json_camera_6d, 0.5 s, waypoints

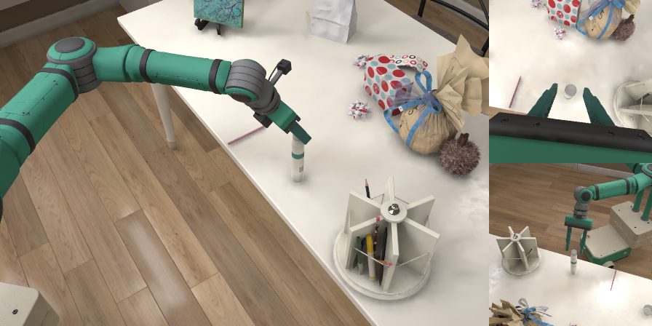R 130 -81 1257, 47 32 82, 58 59 -56, 62. Camera 1099, -7 -65 -75
{"arm": {"position": [0.130, -0.081, 1.257], "rotation": [0.667, -0.740, -0.090, 0.580, 0.591, -0.561], "gripper": 0.062}}

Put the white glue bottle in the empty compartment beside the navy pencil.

{"arm": {"position": [0.137, -0.078, 1.268], "rotation": [0.667, -0.740, -0.090, 0.580, 0.591, -0.561], "gripper": 0.062}}
